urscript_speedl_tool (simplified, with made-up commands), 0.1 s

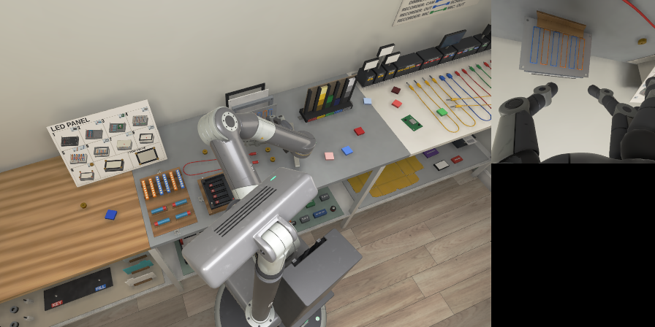R 72 1137 946, -50 44 74, -82 5 -58, 56, tips 0 -41 176, 30 124 157, 0 39 178, -30 125 157. Base. Camera 1334, 0 84 54, 100 0 0

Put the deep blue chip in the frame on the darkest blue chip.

speedl(in_tool([-0.009, 0.241, 0.030, -0.13, 0.34, -0.17]), a=5)
rq_move(160)
set_thumb([0.000, 0.000, 0.000])
set_index([0.000, 0.000, 0.000])
set_middle([0.000, 0.000, 0.000])
set_ring([0.000, 0.000, 0.000])
set_base([0.000, 0.000, 0.00])
